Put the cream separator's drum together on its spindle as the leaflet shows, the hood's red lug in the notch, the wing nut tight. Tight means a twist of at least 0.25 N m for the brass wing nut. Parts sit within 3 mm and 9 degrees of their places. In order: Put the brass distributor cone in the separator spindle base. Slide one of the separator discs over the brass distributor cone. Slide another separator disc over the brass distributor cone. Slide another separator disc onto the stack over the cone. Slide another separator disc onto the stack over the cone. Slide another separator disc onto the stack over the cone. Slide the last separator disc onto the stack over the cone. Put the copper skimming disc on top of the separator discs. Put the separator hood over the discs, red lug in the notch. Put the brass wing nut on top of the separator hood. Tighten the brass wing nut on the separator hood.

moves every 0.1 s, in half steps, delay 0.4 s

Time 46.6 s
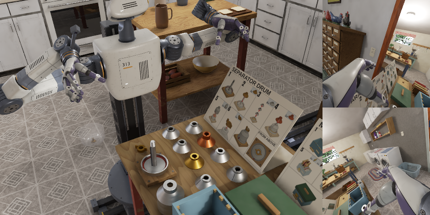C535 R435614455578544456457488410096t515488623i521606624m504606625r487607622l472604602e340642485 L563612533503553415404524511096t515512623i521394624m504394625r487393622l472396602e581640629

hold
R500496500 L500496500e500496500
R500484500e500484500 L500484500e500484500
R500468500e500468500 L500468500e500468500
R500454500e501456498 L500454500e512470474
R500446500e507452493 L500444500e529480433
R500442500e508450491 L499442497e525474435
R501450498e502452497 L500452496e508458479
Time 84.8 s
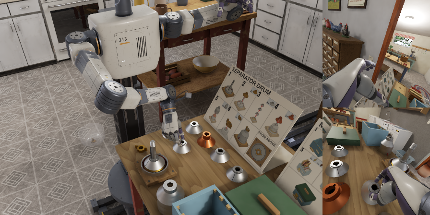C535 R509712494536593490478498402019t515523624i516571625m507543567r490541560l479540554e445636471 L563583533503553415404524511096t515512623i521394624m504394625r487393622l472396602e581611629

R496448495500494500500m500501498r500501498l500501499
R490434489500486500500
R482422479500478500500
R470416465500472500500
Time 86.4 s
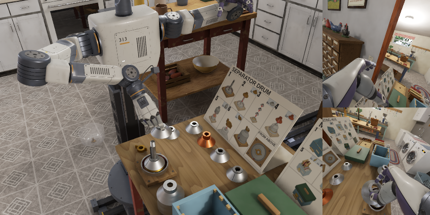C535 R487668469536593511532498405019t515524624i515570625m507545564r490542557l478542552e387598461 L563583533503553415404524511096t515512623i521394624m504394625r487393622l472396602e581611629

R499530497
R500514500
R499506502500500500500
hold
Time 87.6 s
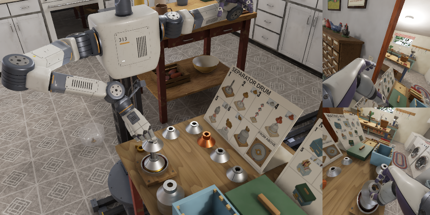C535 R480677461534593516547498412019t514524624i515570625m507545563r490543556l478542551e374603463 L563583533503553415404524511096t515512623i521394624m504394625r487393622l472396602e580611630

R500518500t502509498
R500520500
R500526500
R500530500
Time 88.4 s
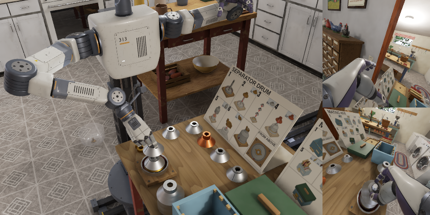C535 R480683461534593517548498412019t515524625i516570625m507545563r489543556l478542551e375607462 L563583533503553415404524511096t515512623i521394624m504394625r487393622l472396602e580611630

R498542499
R500532500
R500524500
R500516500t501506499i500494499
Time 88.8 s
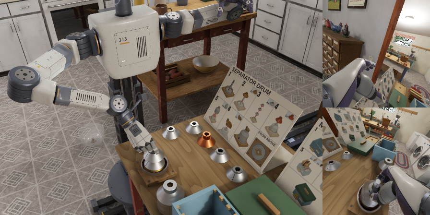C535 R480691461534593517548498412019t515524624i516570625m507545563r489543556l478542551e376614462 L563583533503553415404524511096t515512623i521394624m504394625r487393622l472396602e581611629

R500510500t500502500i500498500
Rt500499500i500501500
Rt500497500i501503500
Rt500495500i501505500
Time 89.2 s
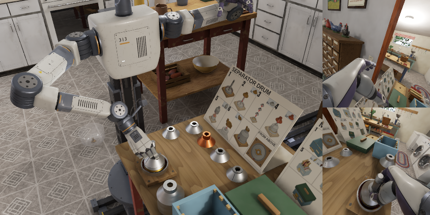C535 R480698461534593517548498412019t515524624i516570625m507545563r489543556l478542551e377620462 L563583533503553415404524511096t515512623i521394624m504394625r487393622l472396602e581611629

Rt500493500i500506500m500499505r500498503l501498503
Rt500495500i499503500m500498507r500499503l500499503
Rt500498500m500498507r500498506l501498505
Rm500500506l500499503
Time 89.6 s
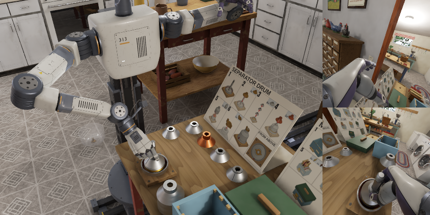C535 R480699461534593517548498412022t515522625i516572626m507545563r489543556l478542551e377621462 L563583533503553415404524511096t515512623i521394624m504394625r487393622l472396602e581611629

hold
Rm500500503r500500502l500500502
Rr500500502
Rm499500502
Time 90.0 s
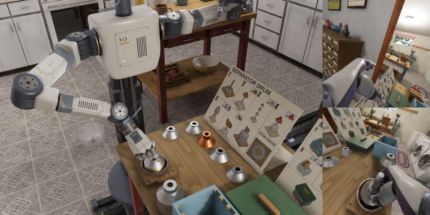C535 R480699461534593517548498412029t515516625i515577626m507543570r490541561l478540555e377621462 L563583533503553415404524511096t515512623i521394624m504394625r487393622l472396602e581611629

Rr500500502l501500502
R500492500
R498476499
R497456498
R494436498
R494418498
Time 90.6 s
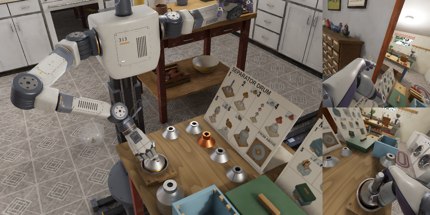C535 R480699461534593517548498412029t515516625i515577626m506543575r490541564l478539558e377621462 L563583533503553415404524511096t515512623i521394624m504394625r487393622l472396602e581611629

R494400498500498500500m500500499e475430513
R506410513502492501500e492436509
R530444543502482501500e521456497
R553486569500474500500e551484483
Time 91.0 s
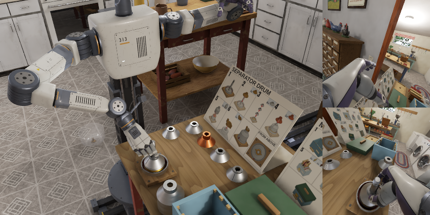C535 R479691460534593516548498412029t515516625i515577626m506543575r490541565l479539559e374616462 L563583533503553415404524511096t515512623i521394624m504394625r487393622l472396602e581611629

R564516581500470500500
R569534585500468500500
R568542586500468500500
R567540585501468498500
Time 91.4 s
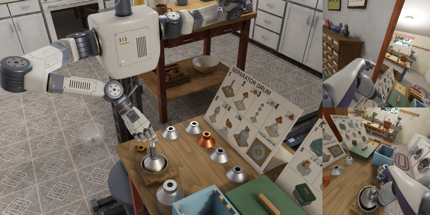C535 R479675462533593518551499414029t515516625i515577626m506543574r490541565l479539559e373604463 L563583533503553415404524511096t515512623i521394624m504394625r487393622l472396602e581611629

R567538585501468498500e593528488
R567538585500468500500e597526493
R567542588500468500500e600528500
R568540586501468498500
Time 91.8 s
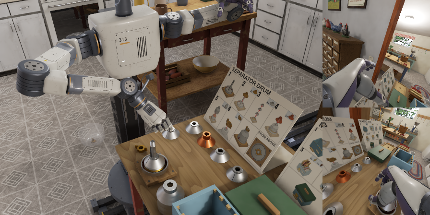C535 R493680481527593525570499429029t515516625i515577626m506543574r490541565l479539559e389607459 L563583533503553415404524511096t515512623i521394624m504394625r487393622l472396602e581611629

R567540585501468498500
R565538584500470500500
R560538581500470500500e585548523
R553538569498476499500e557570522 Le497496505
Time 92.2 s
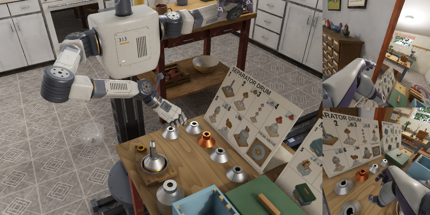C535 R505687497522593530583499444029t515516625i515577626m506543574r490541565l479539559e409613457 L563583533504553415404524511096t515512623i521394624m504394625r487393622l472396602e581611629

R542540553501484498500e539570520
R528538534501490498500e529552518
R514534519
R506524509
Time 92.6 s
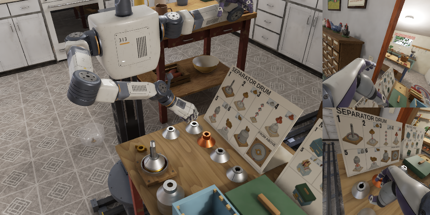C535 R519696517513593535594499466029t515516625i515577626m506543574r490541565l479539559e428620461 L563583533503553415404524511096t515512623i521394624m504394625r487393622l472396602e581612628

R501514503
R500504500
hold
hold
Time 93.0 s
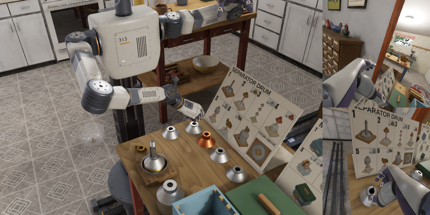C535 R526704525511593536597499475029t515516625i515577626m506543574r490541565l479539559e435631465 L563583533503553415404524511096t515512623i521394624m504394625r487393622l472396602e581611629

R500512500e493522503
R500526500e487542506
R498534499e488544507
R499528497 Le502502497
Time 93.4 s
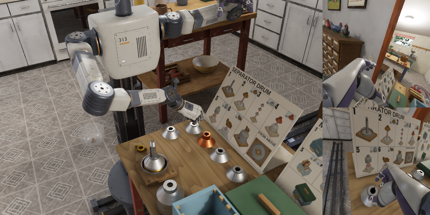C535 R526705525511593536597498474029t515516625i515577626m506543574r490541565l479539559e435633465 L563583533503553415404524511096t515512623i521394624m504394625r487393622l472396602e581611629

R500522500
R500514500
R500508500
hold
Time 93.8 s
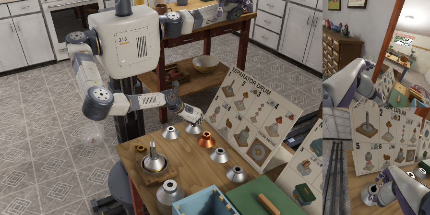C535 R526710525511593536597498474029t515516625i515577626m506543574r490541565l479539559e434639466 L563583533503553415404524511096t515512623i521394624m504394625r487393622l472396602e581611629

hold
Rt500506500i500494500
hold
Rt500506500i500494500
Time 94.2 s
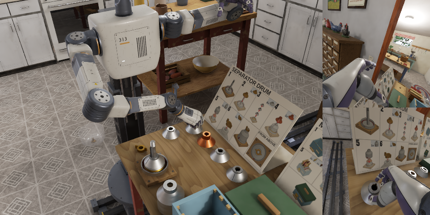C535 R526713525511593536597498474029t515516625i515577626m506543574r490541565l479539559e433641467 L563583533503553415404524511096t515512623i521394624m504394625r487393622l472396602e581611629

Rt500501500i500494500
Rt500504499i500495499
Ri500495499m501500498r500500498l500500498
Rt500507499i500494499m501500497r500500497
Rm500500497l500500497
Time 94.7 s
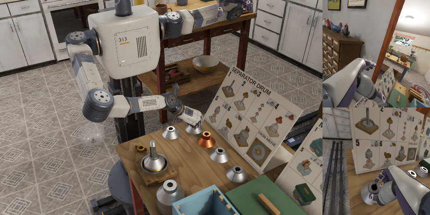C535 R526713525511593536597498474022t515521625i515572626m506543574r490541565l479539559e433641467 L563583533503553415404524511096t515512623i521394624m504394625r487393622l472396602e581611629

Rt501506499m500500497r500500497
Rt501506499i501494499m500500497l501501498
Rt501507499i501493499r500501498l501501498
Rt500508499i501492498m500500497r500501498
Rm500501498r500501498l500500498
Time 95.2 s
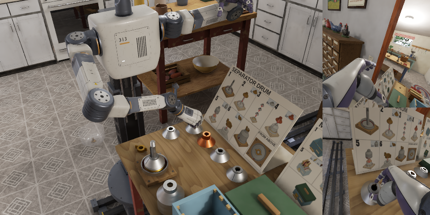C535 R526712525511592536597498474019t515522624i515570626m506543570r490541562l478540556e433641467 L563583533503553415404524511096t515512623i521394624m504394625r487393622l472396602e581611629

R500500500t500509498i501491498m500501498r500501498
R500496500m500501498r500501498l500501498
R500490500t500508498i501492498m500501498r500501498
R500478500t500505499i500495499m500500499r500500499
R498464499500502500500t500504499m500499501r500499501l500499501
R496452495500512500500m500499502r500499502
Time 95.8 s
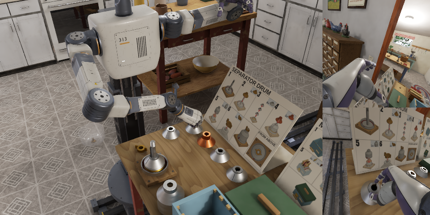C535 R526712525511593536597498474019t515523624i515569625m507544566r490542559l478540553e433641467 L563583533503553415404524511096t515512623i521394624m504394625r487393622l472396602e581611629

R490444489500524500500m500500503l501499502
R485444483500532500500
R479448477500538500500
R474458469500540500500
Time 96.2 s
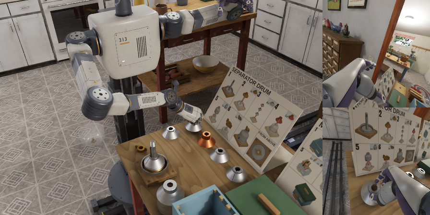C535 R526707525512593536596498473019t515523624i515569625m507544565r490542558l478541553e433639466 L563583533503553415404524511096t515512623i521394624m504394625r487393622l472396602e581611629

R472464466500542500500t500507499i501494499
R470470462500542500500i501493499m500500499
R468474461500540500500t501508499i501492499m500500498r500501499l500501499
R466476460499540502500t501509499i501491498m500500497r500501498l500501498
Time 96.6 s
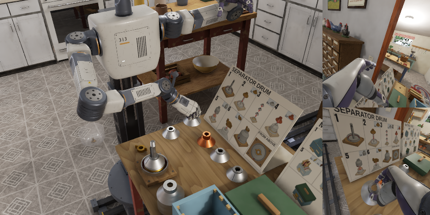C535 R523697521519593533589498455019t514523624i515569625m507544567r490541560l479540554e429638464 L563583533503553415404524511096t515512623i521394624m504394625r487393622l472396602e581611629

R468476461499540502500r500501497
R468474461500542500500t501510498i501490497m500501498l500501498
R468474461500542500500i501490498m500501498
R468476461499542502500
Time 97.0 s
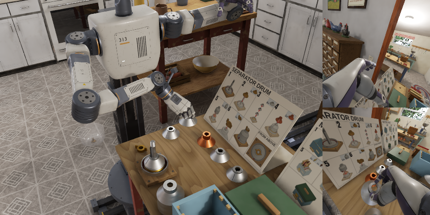C535 R517690513529592526570498428019t514523624i515569626m507544566r490542559l479541554e423639463 L563583533503553415404524511096t515512623i521394624m504394625r487393622l472396602e581611629

R468476461499542502500
R468476461500540500500
R469476459500540500500e502474494
R469476459501542503500e510446488
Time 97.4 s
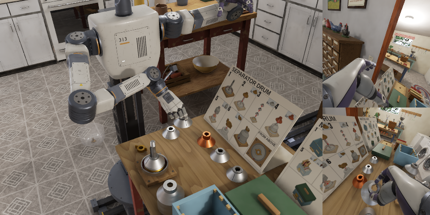C535 R510685504535592516546498411019t514523624i515569625m507545563r490543557l478542551e420639462 L563583533503553415404524511096t515512623i521394624m504394625r487393622l472396602e581611629

R469474459499542502500e515432488 Le500500500
R470474462499540502500e511432490
R470474462500540500500e509432494
R470474462500542500500e510430495
